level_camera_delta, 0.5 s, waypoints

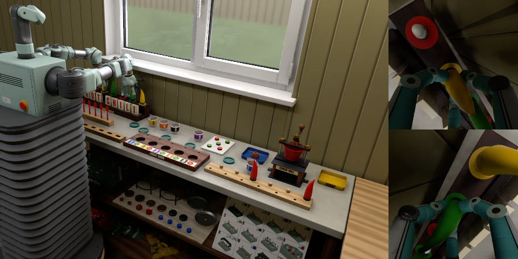R -345 693 1940, 12 97 20, -52 24 -82, 21, tips 0 -19 146, 17 7 143, -18 7 144. L -559 693 2074, 14 96 23, 52 -27 81, 22, tips 0 20 146, 17 -6 143, -16 -6 143. Base. Camera 809, 3 42 91, 100 -7 0

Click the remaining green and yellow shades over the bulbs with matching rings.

R500506498498500500479t500510495i489494494m511494493 L500506498498500501478t500491495i489505494m511506494 B500500500
